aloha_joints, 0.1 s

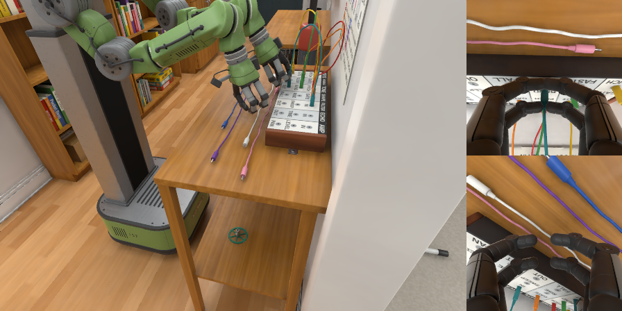R joints -13 -2 24 90 138 117 22, 534 -107 799, 30 3 -95, -63 76 -18, 16, tips 18 -16 130, 18 16 131, -18 16 130, -18 -16 130. L joints -20 -13 55 61 12 -85 -44, 602 56 822, 56 0 -83, -1 100 0, 0, tips 19 4 131, 18 -5 131, -18 -9 130, -18 10 130. Torso joints 677. Base. Camera 687 -801 1183, -25 75 -61, 96 28 -4
[-0.356, -0.220, 0.958, 1.057, 0.218, -1.476, -0.770, 0.00, 0.019, 0.004, 0.131, 0.018, -0.005, 0.131, -0.018, -0.009, 0.130, -0.018, 0.010, 0.130, -0.219, -0.031, 0.422, 1.578, 2.416, 2.044, 0.380, 0.13, 0.018, -0.016, 0.130, 0.018, 0.016, 0.131, -0.018, 0.016, 0.130, -0.018, -0.016, 0.130, 0.677, 0.000, 0.000, 0.000]

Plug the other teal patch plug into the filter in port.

[-0.354, -0.208, 0.932, 1.036, 0.212, -1.451, -0.778, 0.00, 0.019, -0.015, 0.115, 0.018, 0.023, 0.106, -0.018, 0.019, 0.108, -0.018, -0.018, 0.108, -0.218, -0.025, 0.421, 1.572, 2.417, 2.045, 0.379, 0.13, 0.018, -0.016, 0.131, 0.018, 0.015, 0.131, -0.018, 0.015, 0.131, -0.018, -0.016, 0.130, 0.676, 0.000, 0.000, 0.000]
